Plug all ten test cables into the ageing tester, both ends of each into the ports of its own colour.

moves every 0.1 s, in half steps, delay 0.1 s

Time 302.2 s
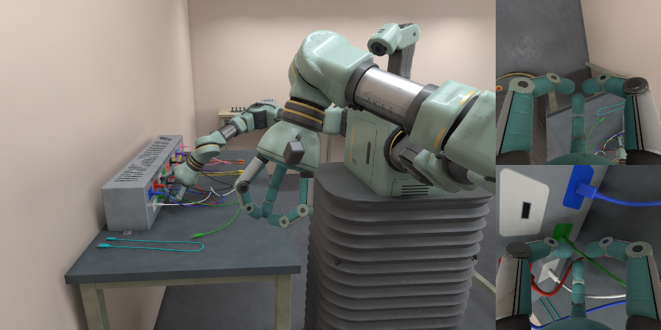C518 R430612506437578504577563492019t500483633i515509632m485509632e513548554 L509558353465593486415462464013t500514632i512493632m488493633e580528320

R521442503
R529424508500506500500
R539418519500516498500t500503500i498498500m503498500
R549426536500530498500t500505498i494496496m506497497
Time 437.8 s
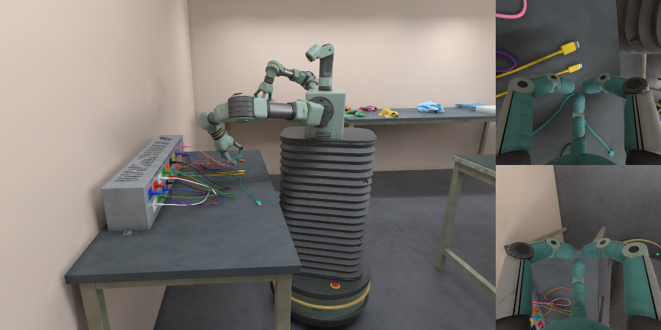C518 R520558747468593521577538449013t500486632i512507632m487508633e599523765 L487609595548586515582449526013t500515633i513493633m488493632e495537530

L504528499500538502500
L502530500500526502500
L502522500500514500500
hold
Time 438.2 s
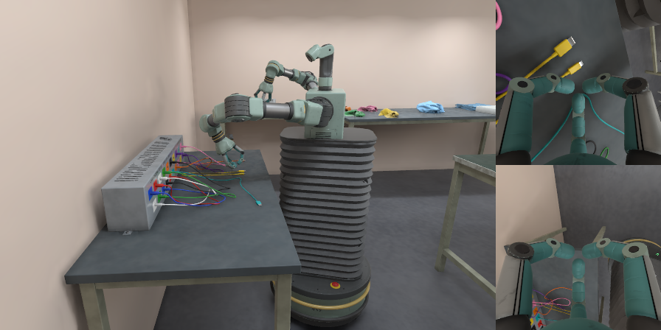C518 R520558747468593521577538449013t500486632i512507632m487508633e599523765 L488613595549587506586450509013t500515633i512493633m488493632e493538535

L502502500
hold
hold
L507508505500504502500
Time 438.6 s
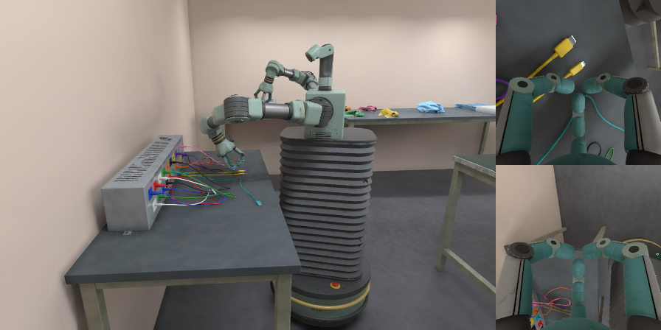C518 R520558747468593521577538449013t500486632i512507632m487508633e599523765 L488615595550587504586450507013t500515633i513493633m488493632e493539536

L514520512500508502500
L516532516500510500500
L514538512500508500500
L509534507500506500500
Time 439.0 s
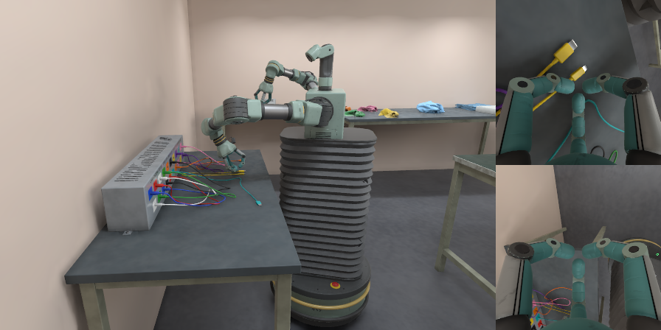C518 R520558747468593521577538449013t500486632i512507632m487508633e599523765 L489618597549587503587451504013t500515633i513493633m488493632e492541538

L504528501t500496500i497502500m503502500
L502518500t500495500i496503500m504502500
L500512498t500495500
Lt500495500i495502500m504502500
